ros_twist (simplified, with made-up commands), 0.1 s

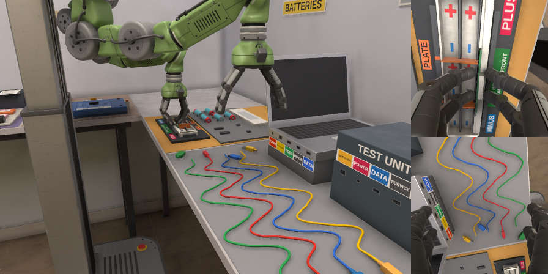R 392 -469 185, 0 0 -100, -98 19 0, 126, tips 18 -74 147, 18 74 147, -18 74 147, -18 -74 147. L 303 -3 31, -3 1 -100, -100 -7 3, 11, tips 18 14 146, 18 -13 146, -18 -14 146, -18 14 146. Base. Camera 70 -1122 356, 29 90 -33, 95 -31 -1

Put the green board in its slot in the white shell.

right_twist: {linear: {x: 0.000, y: 0.000, z: 0.000}, angular: {x: 0.00, y: 0.00, z: 0.00}}
right_gripper: {position: 0.126}
right_thumb: {thumb_x: 0.000, thumb_y: 0.000, thumb_z: 0.000}
right_index: {index_x: 0.000, index_y: 0.000, index_z: 0.000}
right_middle: {middle_x: 0.000, middle_y: 0.000, middle_z: 0.000}
right_ring: {ring_x: 0.000, ring_y: 0.000, ring_z: 0.000}
left_twist: {linear: {x: -0.004, y: -0.002, z: 0.007}, angular: {x: 0.00, y: 0.00, z: 0.00}}
left_gripper: {position: 0.018}
left_thumb: {thumb_x: 0.000, thumb_y: 0.000, thumb_z: 0.000}
left_index: {index_x: 0.000, index_y: 0.000, index_z: 0.000}
left_middle: {middle_x: 0.000, middle_y: 0.000, middle_z: 0.000}
left_ring: {ring_x: 0.000, ring_y: 0.000, ring_z: 0.000}
cmd_vel: {linear: {x: 0.000, y: 0.000}, angular: {z: 0.00}}
